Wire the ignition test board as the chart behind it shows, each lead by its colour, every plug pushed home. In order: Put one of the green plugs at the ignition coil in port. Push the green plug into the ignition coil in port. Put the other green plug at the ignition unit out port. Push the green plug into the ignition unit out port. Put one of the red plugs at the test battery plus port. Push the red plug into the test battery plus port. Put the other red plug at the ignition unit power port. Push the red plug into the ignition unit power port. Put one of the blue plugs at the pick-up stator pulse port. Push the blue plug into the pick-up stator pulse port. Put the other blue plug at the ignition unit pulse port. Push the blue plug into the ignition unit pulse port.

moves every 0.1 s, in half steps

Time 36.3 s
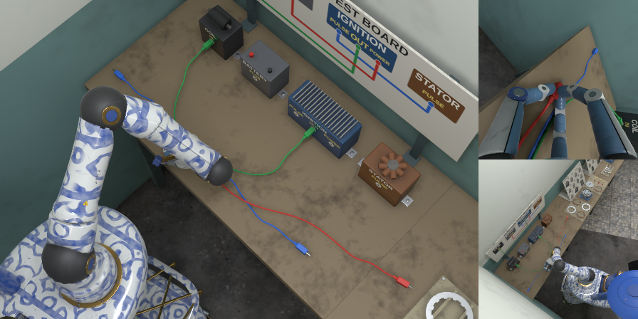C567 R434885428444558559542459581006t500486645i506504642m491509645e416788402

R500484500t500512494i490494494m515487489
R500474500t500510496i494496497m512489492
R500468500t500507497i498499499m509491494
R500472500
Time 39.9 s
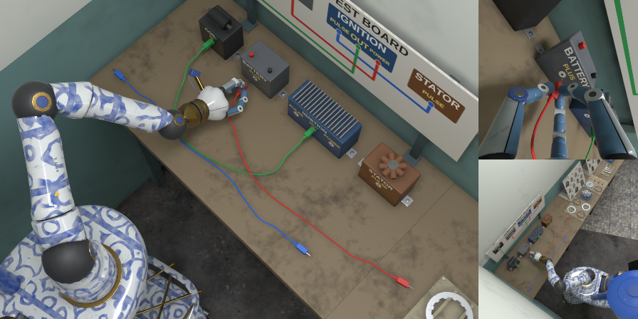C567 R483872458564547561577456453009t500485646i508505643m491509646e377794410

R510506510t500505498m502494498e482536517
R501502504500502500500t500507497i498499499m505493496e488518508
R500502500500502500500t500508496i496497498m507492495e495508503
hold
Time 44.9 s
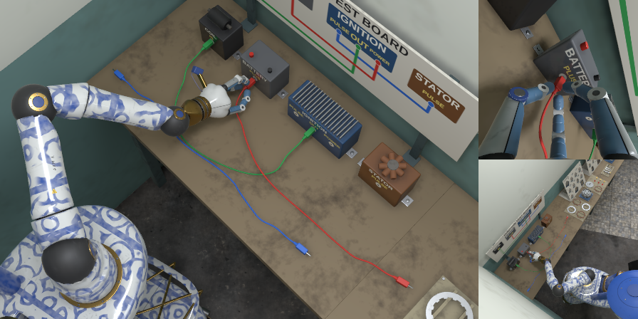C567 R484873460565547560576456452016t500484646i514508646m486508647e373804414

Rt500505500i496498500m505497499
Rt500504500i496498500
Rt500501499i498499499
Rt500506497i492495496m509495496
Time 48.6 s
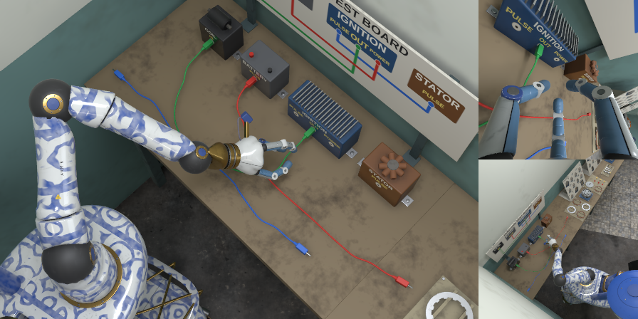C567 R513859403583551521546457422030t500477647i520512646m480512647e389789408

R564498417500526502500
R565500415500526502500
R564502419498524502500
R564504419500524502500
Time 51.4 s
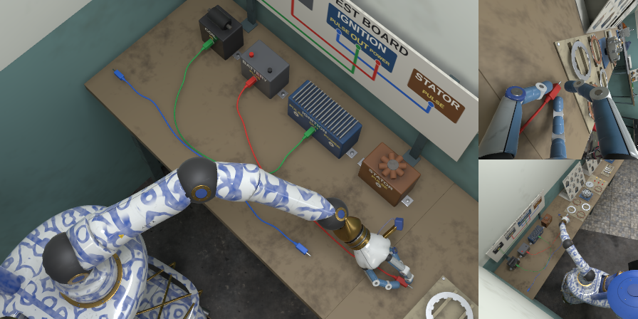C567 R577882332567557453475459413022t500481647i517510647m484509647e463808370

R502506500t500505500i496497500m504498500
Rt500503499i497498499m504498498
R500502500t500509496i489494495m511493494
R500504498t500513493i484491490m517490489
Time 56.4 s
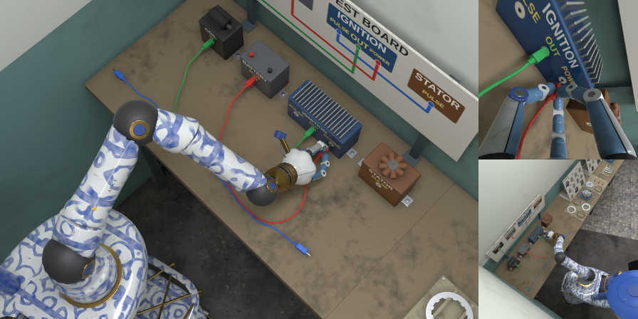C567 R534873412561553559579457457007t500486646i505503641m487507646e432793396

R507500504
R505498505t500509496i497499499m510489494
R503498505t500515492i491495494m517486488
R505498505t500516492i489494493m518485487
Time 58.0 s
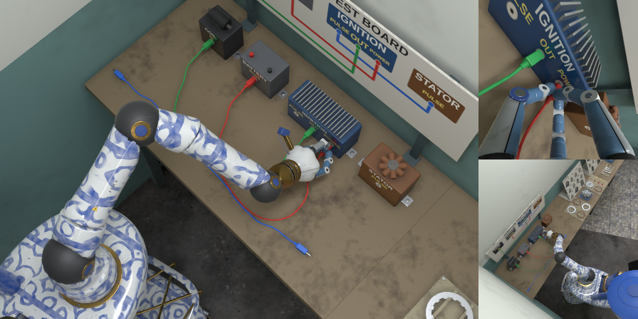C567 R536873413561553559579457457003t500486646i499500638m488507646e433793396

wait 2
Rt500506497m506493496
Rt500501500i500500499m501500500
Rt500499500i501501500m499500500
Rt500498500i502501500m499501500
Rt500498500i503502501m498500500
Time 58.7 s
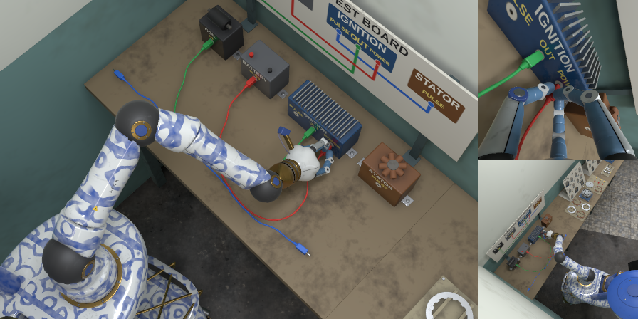C567 R536873414561553559579457457005t500485646i499500638m487509646e433794396

Rt500497500i503502501m498501500
Rt500496500i504502501m496501500
Rt500497499
Rt500498500i509505504
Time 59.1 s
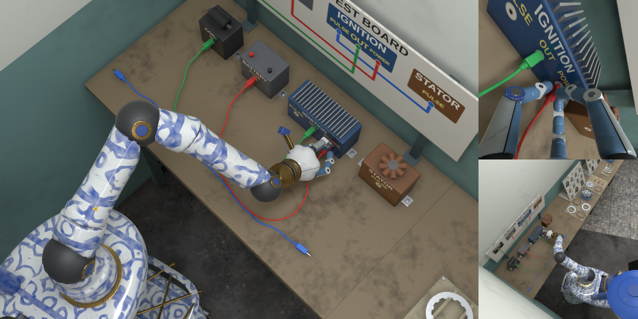C567 R536873414561553559579457457012t500480646i504502639m484510646e433794396

Ri511506505
R491502492502500498500i511506506
R476504477507500495500i508505504
R475502474508500493500t500504500i501501503m504498500
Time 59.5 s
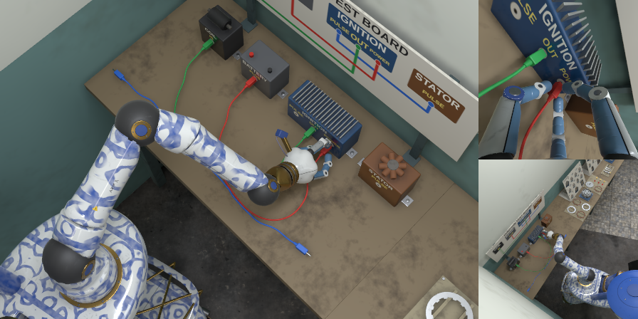C567 R534873412562551560579457456022t500480646i515508645m483510646e433793396

R487500485
Rt500504500
R500500500t500504500i496498500m504498500
Rt500504500i496497500m504498500
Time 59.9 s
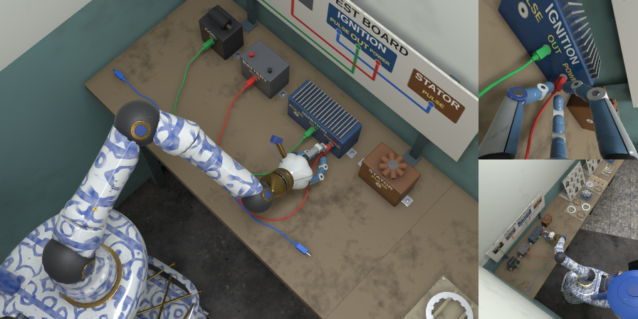C567 R532873410563549561578456455016t500484646i514508647m486508646e433793396

Rt500504500i496497500m504498500
Rt500504500i497498500m504498500
Rt500503499i496498498m504497498
Rt500509496i488493493m512493493
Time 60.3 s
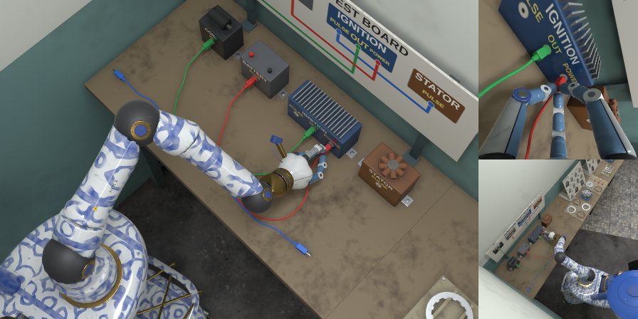C567 R532873410563549561578456455006t500489646i509505646m491506646e433793396

Rt500501500i498499499m502499499
Rt500503499i495497498m505497498
Rt500506497i491495495m509495495
R504500503t500504498i494497497m506496497
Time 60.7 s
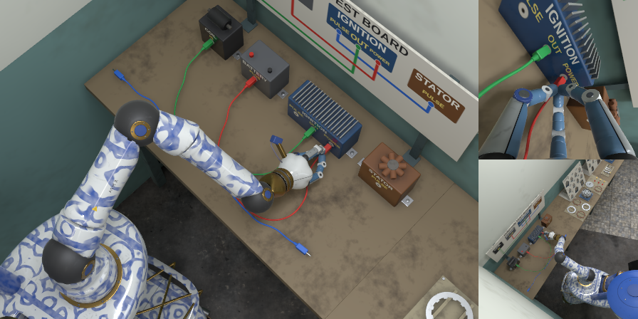C567 R532873410563549561578456455000t500491645i506503645m493504645e433793396

R507502508t500502499i497499498m503498498
R510502510i498499499
R512500513i497499498m504498498
R512500513t500504499i496498498m506498498
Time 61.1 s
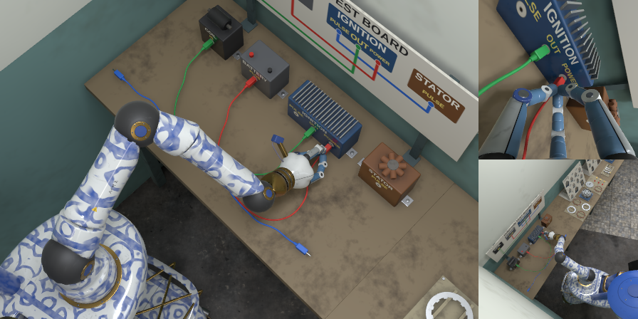C567 R533873410563549560578456455001t500490645i506503645m492504645e433793396

R514500513
R514500513
R512500511t500504498
hold
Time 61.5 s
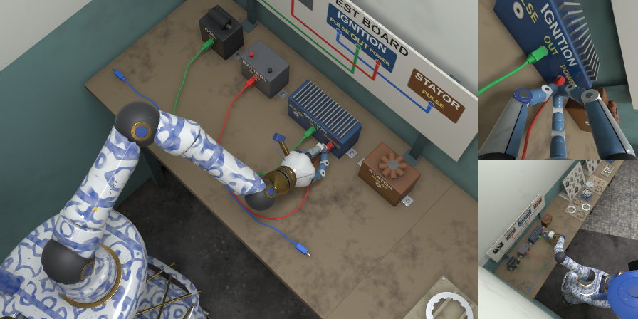C567 R534873411562550560578457455001t500490646i506503645m492504646e433793396

R510500510
hold
hold
R507502508t500503499i498499499m505499498
R503502505t500496500i505503501m498503500
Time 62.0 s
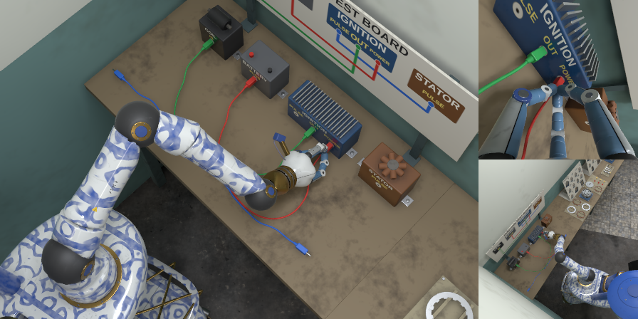C567 R534873411562549560578457455001t500490646i506503645m492503646e433793396

R502502502t500489501i512507502m491507501
R500502500t500487501i514509502m488508501
R496500497t500487501m489507501
R493496494t500494500
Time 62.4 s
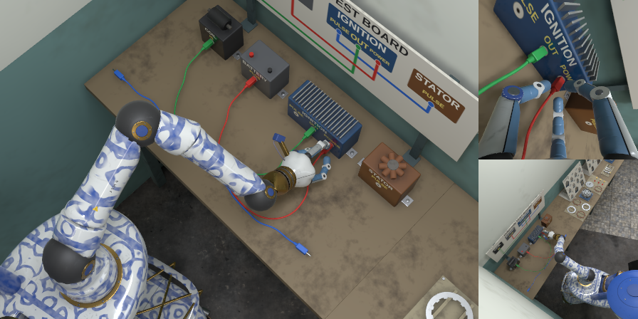C567 R534873411563549561578456455029t500476646i519511647m481511646e433793396

R481484482500502500500t500499500m498502500
R468470469500506500500
R465464464500516502500e453458498
R466466466498528502500
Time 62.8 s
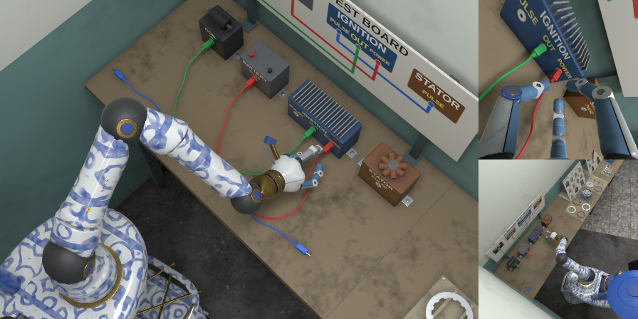C567 R528867404567549555574457449031t500477646i520512647m480512646e428787395

R468470467498536502500
R469474463498538502500
R471478461497538504500
R470480459499538504500
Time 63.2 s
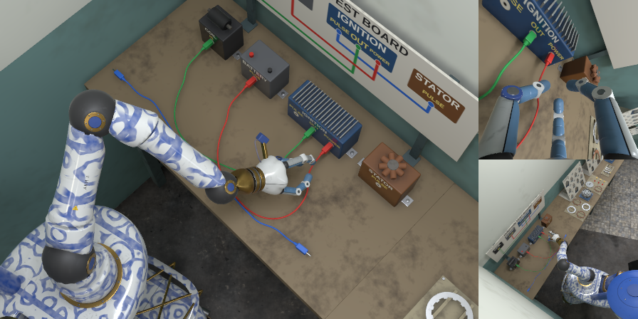C567 R521861396578551535559457431031t500477646i520512647m480512646e413779395

R470484457500538502500
R473490455498538502500e441500518
R473492455497538504500e443512527
R473494454499538504500e447520530
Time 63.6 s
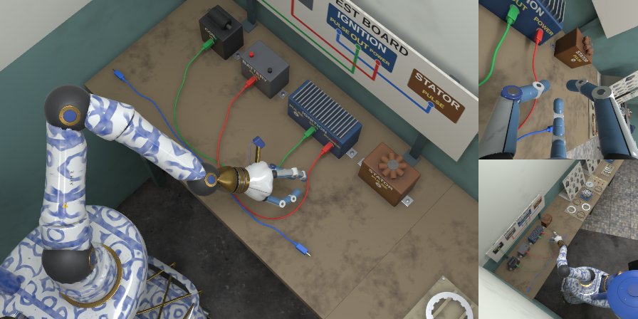C567 R515859385584554513539458418031t500477646i520512647m480512646e401778398

R475498452500538502500e453526531
R477504452498538502500e459528528
R477508452498538502500e468528526
R479514453500540502500e479528524
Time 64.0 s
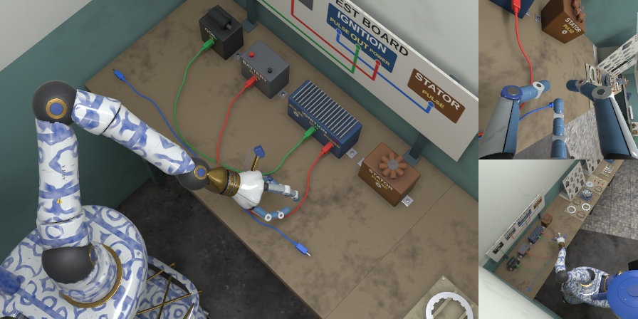C567 R510861374583555490517458411031t500477646i520512647m480512646e393783403

R485520454500538502500e491528523
R489526457500538502500e504528519
R492534460500538502500
R497538465500538502500
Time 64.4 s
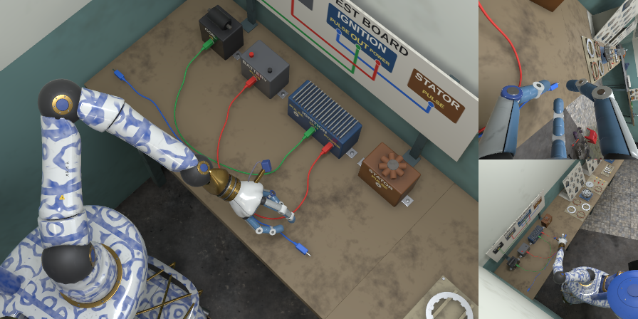C567 R508867365576556468492459409031t500477646i520512647m480512646e394789407

R502542472500536502500
R504542478502532502500e542516505
R505540485502526502500e543510499
R506536489502518502500e539510500
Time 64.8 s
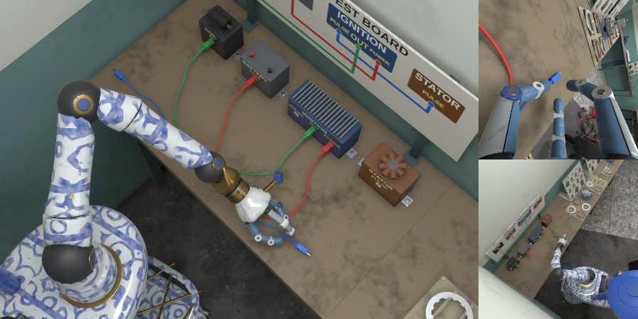C567 R509876360567557452473459413031t500477646i520512647m480512646e402793409

R505524495500510502500e527508499
R502510498500504500500e513500499
Re505498497
R500500500
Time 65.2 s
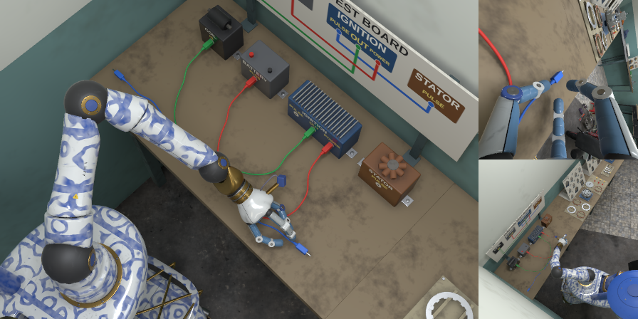C567 R509878360565557450470459414031t500477646i520512647m480512646e405794409

hold
hold
R516504491500504500500
R530508484500508500500
R535514481500510502500e553498482
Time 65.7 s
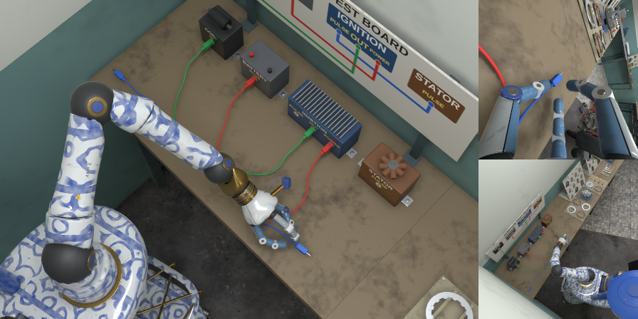C567 R511879358564557449469459414031t500477646i520512647m480512646e410795408

R530516482500508500500t500502500i497498500m502498500e551498482
R523516486t500505500i495497500m504497500e535508491
R514518491e520516500
R507512495t500505500i495497500m504498500e509512504
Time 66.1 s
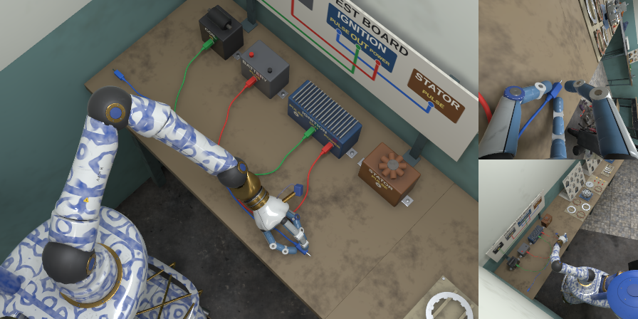C567 R517882355562557446464459416025t500480646i517510647m482510647e418796406

Rt500505500i496497500m504498500e504506503
R500502500t500502499i496497498m503498499
R500504500t500509496i487492493m512493494
R500506500t500501500i498499499m502499499
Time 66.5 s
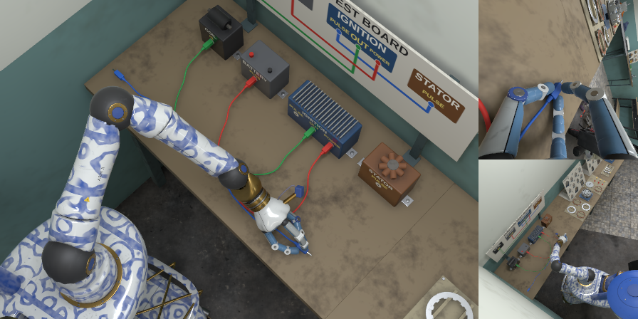C567 R518884354562557446465459416015t500484646i512507646m486509646e418797407

Rt500506498i494497497m506496497
R498494500t500510496i492496496m511491494
R500484500t500511494i489494493m513489492
R500474500t500510495i493496496m511489493
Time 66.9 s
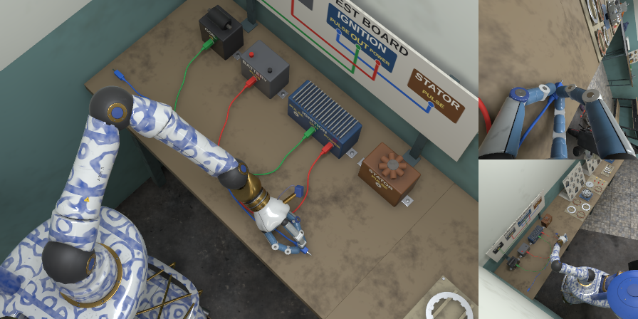C567 R518883355562557446465459416005t500487646i504502642m489509645e418796406

R500468500t500508497i497498499m508490495
R500472500t500504499i503501502m503493498
R500478498t500503499i504502502m502493498
Rt500502498i505503502m501494498
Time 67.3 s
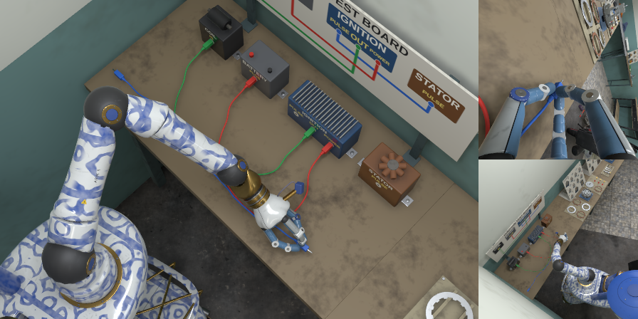C567 R518877354562557446465459416007t500486646i505503643m488509646e417790403

R500496500t500502499m500495499
Ri502501501
Rt500504499m502496499
Rt500505498i499499500m503496498
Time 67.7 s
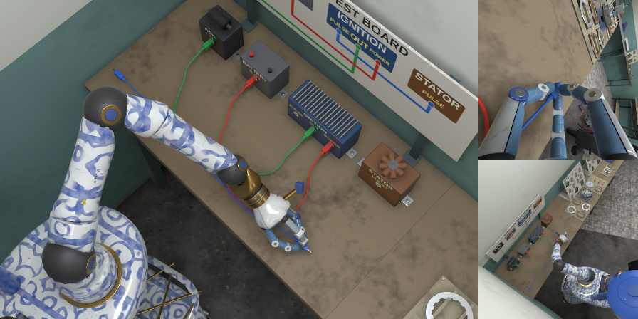C567 R518877354562557446465459416011t500485647i508505644m486507646e417790403

R504492501500496500500
R507474504500484500500t500503498i499500500
R513462505500472500500
R517460506500464500500i501501501
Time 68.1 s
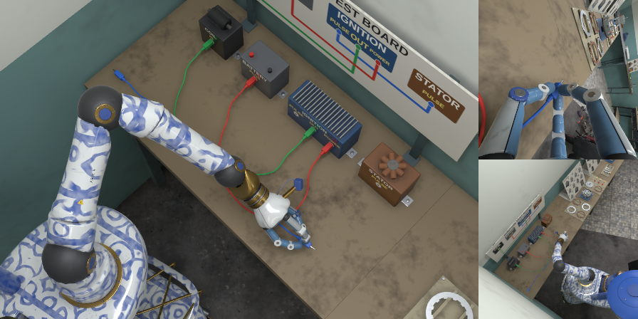C567 R520872355567557453474459413010t500485646i507504644m486508646e414788403

R522462511500462498500
R528464514500460498500t500505498i499499499m504495497
R532468515500460498500i497498498m505495497
R536476516498462498500t500506498
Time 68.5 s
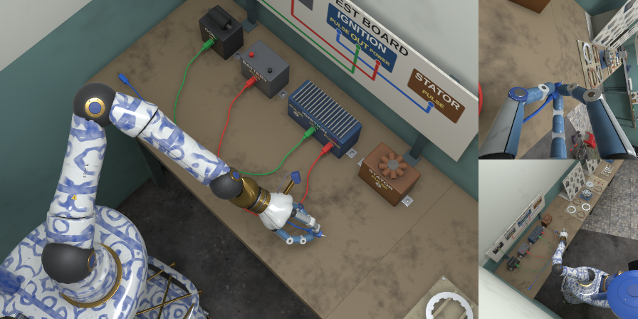C567 R525865358577557472497459409010t500485646i507504644m487507646e411794408

R539482520498462498500
R543490521500460498500m505494497
R545496520500460498500t500505498m504494497
R545502520501460496500t500504498i501501501m503495498
